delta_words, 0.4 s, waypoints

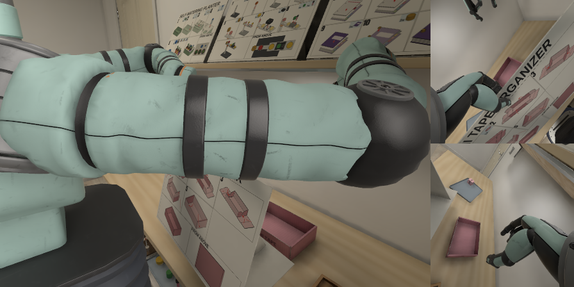R 251 181 536, 0 100 0, -6 0 100, 32, tips 13 9 104, 13 70 105, 5 36 62. L -27 231 539, -21 97 -11, -85 -24 -46, 0, tips 14 -35 104, 18 -44 105, 5 -43 105. Base. Camera 1314, -1 32 95, 100 2 0

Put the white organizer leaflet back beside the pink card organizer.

R right 0 tipaway 0 open 1t500500500i500501500m500500500 L right 23 down 50 away 18 tipaway 0 open 1t503467479i498524485m499513492 B500500500
